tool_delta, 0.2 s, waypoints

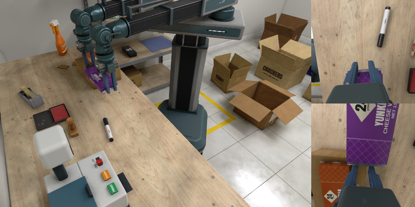R -319 551 924, -3 100 4, -81 0 -59, 22. L -185 551 735, 4 100 -4, -80 0 -60, 22. Camera 692, 1 65 76, 100 -1 0

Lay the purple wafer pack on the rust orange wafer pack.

R459494502500502500499 L440490497500497500500
